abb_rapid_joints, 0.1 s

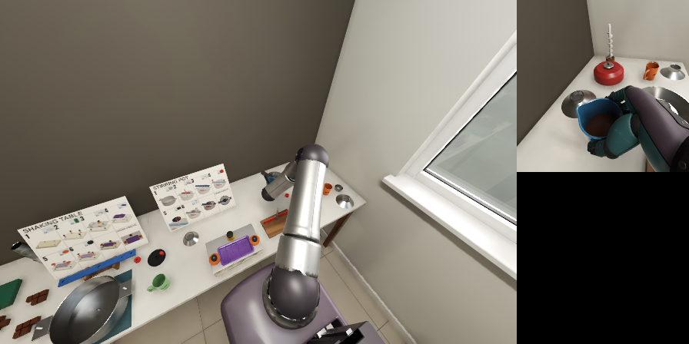R joints 43 71 24 96 34 -47 19, 601 -281 170, 64 1 -77, 2 -100 0, 68, tips 15 9 125, 21 93 127, 4 90 125, -13 88 122, -28 91 108. Torso joints 900. Base. Camera 16 115 989, 63 -32 -71, -46 -89 0
MoveAbsJ [42.8,70.6,24.0,95.7,33.6,-47.5,19.5], vmax, fine, tool0;
g_MoveTo 67.6;
Set_thumb [14.6,9.0,124.9];
Set_index [20.7,93.3,127.3];
Set_middle [4.4,90.0,125.0];
Set_ring [-12.5,88.0,121.6];
Set_little [-27.7,91.4,108.1];
Set_torso [900.4];
Set_base [0.0,0.0,0.0];

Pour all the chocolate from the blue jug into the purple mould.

MoveAbsJ [49.0,63.0,25.7,108.2,18.2,-44.8,22.3], vmax, fine, tool0;
g_MoveTo 52.6;
Set_thumb [16.6,41.2,118.9];
Set_index [20.7,84.4,128.7];
Set_middle [4.8,74.2,123.0];
Set_ring [-12.6,87.3,121.6];
Set_little [-27.7,91.5,108.0];
Set_base [0.0,0.1,0.0];
